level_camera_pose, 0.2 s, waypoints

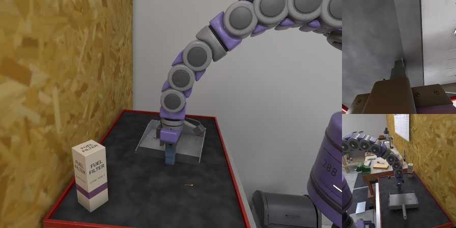R 23 415 618, 1 100 -1, 25 1 97, 0. Camera 427, 2 38 92, 100 -6 0
R506604404501600499525501597000

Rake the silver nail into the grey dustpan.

R506604406501600499525500597000
